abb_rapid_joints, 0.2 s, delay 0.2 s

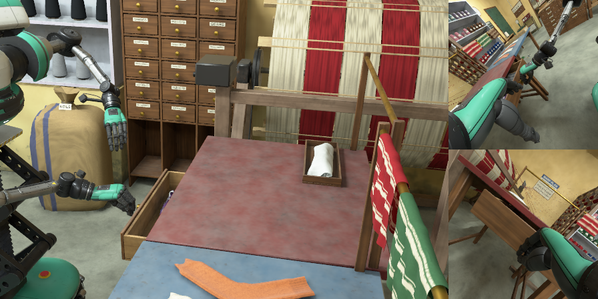R joints 29 30 -65 100 -41 -44 82, 517 -11 703, 54 15 -83, 80 22 56, 0, tips 14 43 124, 22 52 125, 4 48 124, -13 51 121, -28 53 109. L joints 22 94 -39 130 118 -25 -53, 377 200 835, 10 -21 -97, -45 86 -23, 96, tips 15 12 123, 21 -106 124, 4 -106 125, -13 -106 122, -28 -103 103. Torso joints 211. Base. Camera 1038 -1337 1513, -15 91 -39, 98 17 3
T_ROB_R: MoveAbsJ [28.8,30.3,-64.5,99.6,-40.6,-44.1,82.4], vmax, fine, tool0;
T_ROB_R: g_MoveTo 0.0;
T_ROB_R: Set_thumb [14.5,42.5,124.0];
T_ROB_R: Set_index [22.1,51.9,125.5];
T_ROB_R: Set_middle [3.9,48.2,124.1];
T_ROB_R: Set_ring [-12.6,50.5,121.1];
T_ROB_R: Set_little [-27.8,52.9,109.3];
T_ROB_L: MoveAbsJ [21.8,93.9,-38.8,129.9,117.6,-25.1,-53.1], vmax, fine, tool0;
T_ROB_L: g_MoveTo 96.0;
T_ROB_L: Set_thumb [15.1,12.4,122.8];
T_ROB_L: Set_index [21.0,-105.5,124.3];
T_ROB_L: Set_middle [3.8,-106.1,125.2];
T_ROB_L: Set_ring [-12.7,-106.5,121.7];
T_ROB_L: Set_little [-27.7,-103.3,102.8];
Set_torso [211.3];
Set_base [0.0,0.0,0.0];

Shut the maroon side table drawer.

T_ROB_R: MoveAbsJ [34.4,27.0,-63.7,91.1,-36.9,-39.6,81.8], vmax, fine, tool0;
T_ROB_R: Set_thumb [14.9,46.2,122.9];
T_ROB_R: Set_index [21.0,49.4,125.0];
T_ROB_R: Set_middle [3.8,49.1,124.4];
T_ROB_R: Set_ring [-12.6,50.6,121.1];
T_ROB_R: Set_little [-27.7,53.0,109.3];
T_ROB_L: MoveAbsJ [21.8,93.8,-38.8,129.8,117.6,-25.2,-53.1], vmax, fine, tool0;
T_ROB_L: Set_thumb [15.2,12.5,122.7];
T_ROB_L: Set_index [20.9,-106.1,124.3];
T_ROB_L: Set_middle [3.6,-106.5,125.2];
T_ROB_L: Set_ring [-12.6,-106.6,121.7];
T_ROB_L: Set_little [-27.8,-104.5,102.2];
